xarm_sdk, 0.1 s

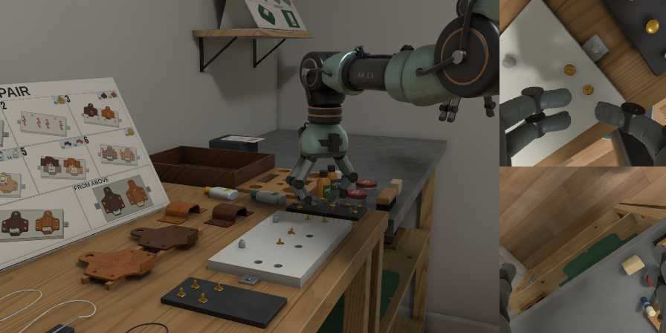R 545 -237 179, 0 0 -100, 0 100 0, 126, tips 0 -75 146, 12 74 147, -12 74 147. L 478 228 51, 0 0 -100, -15 -99 0, 19, tips 0 19 129, 12 -18 131, -12 -18 131. Base. Camera -247 785 326, 85 -48 -22, -49 -87 0
right.set_servo_cartesian([544.8, -237.3, 179.3, -179.9, -0.1, -180.0])
right.set_gripper_position(850)
right.move_thumb(0.0, -74.9, 145.6)
right.move_index(11.5, 73.6, 146.7)
right.move_middle(-11.5, 73.6, 146.7)
left.set_servo_cartesian([477.6, 227.8, 51.5, -179.8, 0.2, -8.8])
left.set_gripper_position(131)
left.move_thumb(0.0, 18.9, 129.0)
left.move_index(11.5, -17.6, 130.8)
left.move_middle(-11.5, -17.6, 130.7)
base.move(0.0, 0.0, 0.0)

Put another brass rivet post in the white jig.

right.set_servo_cartesian([544.8, -237.4, 179.3, -179.9, -0.1, -180.0])
left.set_servo_cartesian([475.0, 233.4, 51.6, -179.8, 0.2, -8.8])
left.set_gripper_position(71)
left.move_thumb(0.0, 13.5, 130.0)
left.move_index(11.5, -13.1, 130.8)
left.move_middle(-11.5, -13.1, 130.7)
base.move(0.1, 0.0, 0.0)
